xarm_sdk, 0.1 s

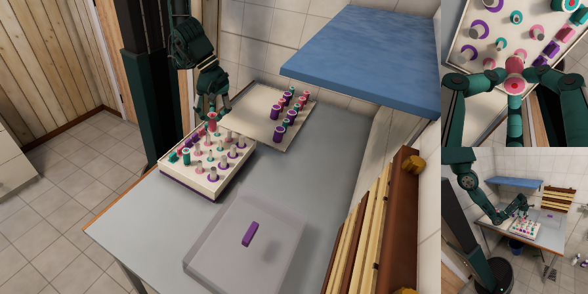R 405 -212 1023, 0 0 -100, -99 -12 0, 22, tips 0 -19 151, 17 10 151, -17 10 151. Base. Camera 776 -705 1468, -41 60 -68, 81 59 4
arm.set_servo_cartesian([405.2, -212.2, 1023.4, -179.9, 0.3, -83.2])
arm.set_gripper_position(126)
arm.move_thumb(0.0, -18.9, 151.0)
arm.move_index(16.6, 9.6, 150.6)
arm.move_middle(-17.0, 9.8, 150.8)
base.move(0.0, 0.0, 0.0)

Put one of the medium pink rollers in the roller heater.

arm.set_servo_cartesian([394.7, -251.3, 1021.6, -180.0, 0.1, -85.4])
arm.set_gripper_position(41)
arm.move_thumb(0.0, 2.7, 139.4)
arm.move_index(-10.4, -6.4, 132.6)
arm.move_middle(10.1, -6.2, 132.8)
